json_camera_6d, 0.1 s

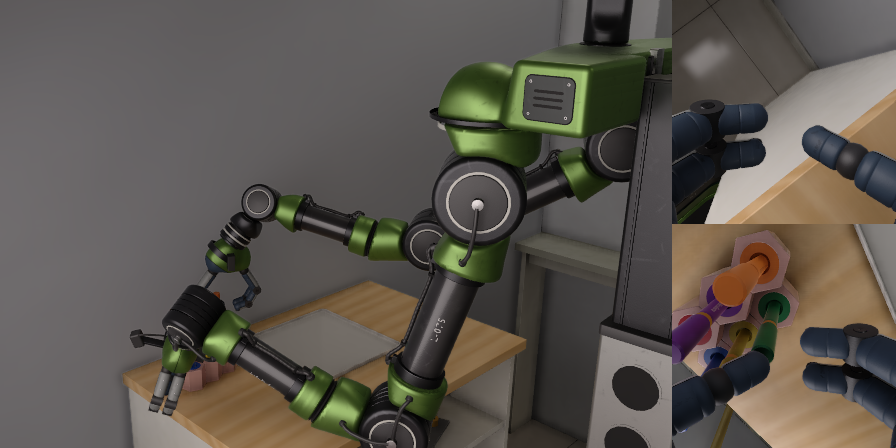R -222 175 1563, -4 95 31, 96 -5 28, 17, tips 0 -17 128, 12 18 131, -12 18 131. L -297 304 1297, -35 86 37, -4 -41 91, 19, tips 0 19 130, 12 -18 131, -12 -17 131. Base. Camera 781, 1 -95 -31
{"right": {"position": [-0.222, 0.175, 1.563], "rotation": [-0.284, -0.305, 0.909, 0.958, -0.055, 0.281], "gripper": 0.017, "thumb": [0.000, -0.017, 0.128], "index": [0.012, 0.018, 0.131], "middle": [-0.012, 0.018, 0.131]}, "left": {"position": [-0.297, 0.304, 1.297], "rotation": [-0.935, -0.306, -0.180, -0.041, -0.411, 0.911], "gripper": 0.019, "thumb": [0.000, 0.019, 0.130], "index": [0.012, -0.018, 0.131], "middle": [-0.012, -0.017, 0.131]}, "base": [0.000, 0.000, 0.000]}

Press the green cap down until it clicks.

{"right": {"position": [-0.222, 0.175, 1.563], "rotation": [-0.284, -0.304, 0.909, 0.958, -0.059, 0.280], "gripper": 0.030, "thumb": [0.000, -0.030, 0.136], "index": [0.012, 0.017, 0.131], "middle": [-0.012, 0.018, 0.131]}, "left": {"position": [-0.298, 0.304, 1.298], "rotation": [-0.935, -0.305, -0.179, -0.041, -0.410, 0.911], "gripper": 0.019, "thumb": [0.000, 0.019, 0.130], "index": [0.012, -0.017, 0.131], "middle": [-0.012, -0.018, 0.130]}, "base": [0.000, 0.000, 0.000]}
